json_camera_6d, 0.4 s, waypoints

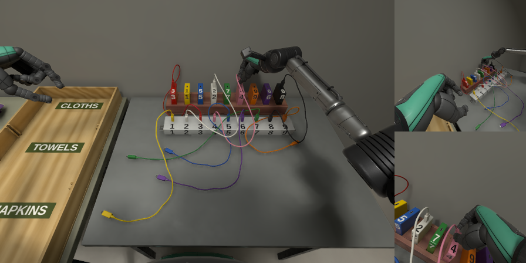R 167 -202 722, -27 47 84, -4 -88 48, 2, tips 16 36 124, 16 60 125, 7 45 62, -10 43 56, -22 42 51. L -312 -88 403, 57 50 65, -33 87 -38, 13, tips 15 -27 124, 15 -67 126, 6 -44 74, -10 -40 66, -22 -39 60. Base. Head 0 48. Camera 581, 0 -63 -77
{"right": {"position": [0.167, -0.202, 0.722], "rotation": [-0.961, -0.095, -0.258, -0.043, -0.875, 0.482], "gripper": 0.002, "thumb": [0.016, 0.036, 0.124], "index": [0.016, 0.060, 0.125], "middle": [0.007, 0.045, 0.062], "ring": [-0.010, 0.043, 0.056], "little": [-0.022, 0.042, 0.051]}, "left": {"position": [-0.312, -0.088, 0.403], "rotation": [0.755, 0.001, -0.656, -0.329, 0.866, -0.377], "gripper": 0.013, "thumb": [0.015, -0.027, 0.124], "index": [0.015, -0.067, 0.126], "middle": [0.006, -0.044, 0.074], "ring": [-0.010, -0.040, 0.066], "little": [-0.022, -0.039, 0.060]}, "base": [0.000, 0.000, 0.000], "head": [-0.001, 0.836]}

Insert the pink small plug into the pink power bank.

{"right": {"position": [0.169, -0.196, 0.726], "rotation": [-0.960, -0.062, -0.274, -0.077, -0.881, 0.467], "gripper": 0.000, "thumb": [0.017, 0.043, 0.122], "index": [0.017, 0.052, 0.123], "middle": [0.007, 0.044, 0.063], "ring": [-0.010, 0.043, 0.057], "little": [-0.021, 0.041, 0.052]}, "left": {"position": [-0.312, -0.088, 0.403], "rotation": [0.755, 0.001, -0.656, -0.329, 0.866, -0.377], "gripper": 0.013, "thumb": [0.016, -0.027, 0.124], "index": [0.015, -0.067, 0.125], "middle": [0.006, -0.043, 0.074], "ring": [-0.010, -0.040, 0.065], "little": [-0.022, -0.039, 0.059]}, "base": [0.000, 0.000, 0.000], "head": [-0.003, 0.833]}
